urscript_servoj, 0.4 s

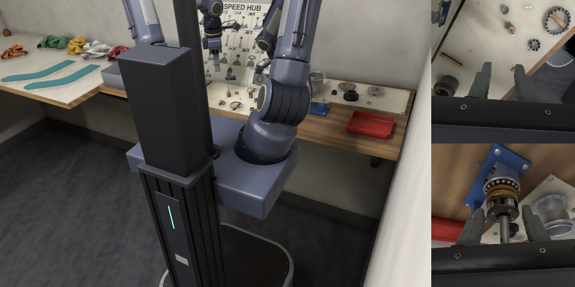R joints -31 37 -1 116 -62 56 -48, 423 -124 926, 29 -41 -86, 82 58 0, 51. L joints 4 16 15 115 -29 57 -29, 385 197 977, 0 0 -100, -84 -54 0, 31. Torso joints 517. Base. Camera -661 -476 1501, 67 46 -58, 51 -86 -9
servoj([-0.5487, 0.6479, -0.0179, 2.0275, -1.0796, 0.9707, -0.8351]) # right
rq_move(137) # right
servoj([0.0669, 0.2738, 0.2558, 2.0131, -0.5014, 0.9873, -0.5125]) # left
rq_move(183) # left
set_torso([0.517])
set_base([0.000, 0.000, 0.0000])

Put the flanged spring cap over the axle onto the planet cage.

servoj([-0.5541, 0.5752, 0.0073, 2.0074, -1.0215, 1.0387, -0.9152]) # right
servoj([0.0638, 0.2806, 0.2637, 2.0215, -0.5072, 0.9794, -0.5372]) # left
set_base([0.000, 0.000, 0.0001])
